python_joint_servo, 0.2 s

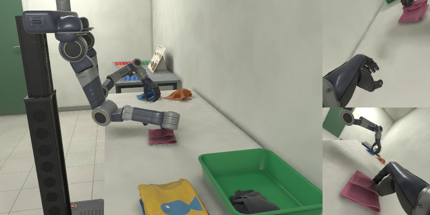R joints -2 23 34 66 53 -110 -103, 451 -138 866, 5 52 -85, 9 85 52, 2, tips 13 36 124, 18 53 126, 5 53 127, -13 47 122, -28 49 109. L joints 24 16 6 95 33 -95 -61, 455 289 891, 0 0 -100, -78 63 0, 32, tips 15 -23 125, 21 -70 125, 4 -70 125, -13 -70 121, -27 -73 109. Torso joints 650. Base. Camera 222 -1361 1377, 17 94 -31, 98 -18 -1
right.servo_j([-0.041, 0.402, 0.599, 1.156, 0.920, -1.913, -1.798])
right.gripper.move(0.002)
right.move_thumb(0.013, 0.036, 0.124)
right.move_index(0.018, 0.053, 0.126)
right.move_middle(0.005, 0.053, 0.127)
right.move_ring(-0.013, 0.047, 0.122)
right.move_little(-0.028, 0.049, 0.109)
left.servo_j([0.416, 0.275, 0.104, 1.655, 0.570, -1.650, -1.072])
left.gripper.move(0.032)
left.move_thumb(0.015, -0.023, 0.125)
left.move_index(0.021, -0.070, 0.125)
left.move_middle(0.004, -0.070, 0.125)
left.move_ring(-0.013, -0.070, 0.121)
left.move_little(-0.027, -0.073, 0.109)
torso.move(0.650)
base.move(0.000, 0.000, 0.000)

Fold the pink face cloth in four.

right.servo_j([0.014, 0.420, 0.600, 1.066, 0.906, -1.928, -1.871])
right.gripper.move(0.000)
right.move_thumb(0.018, 0.062, 0.113)
right.move_index(0.019, 0.035, 0.119)
right.move_middle(0.005, 0.041, 0.121)
right.move_ring(-0.013, 0.047, 0.121)
left.move_thumb(0.015, -0.023, 0.124)
left.move_ring(-0.013, -0.070, 0.122)
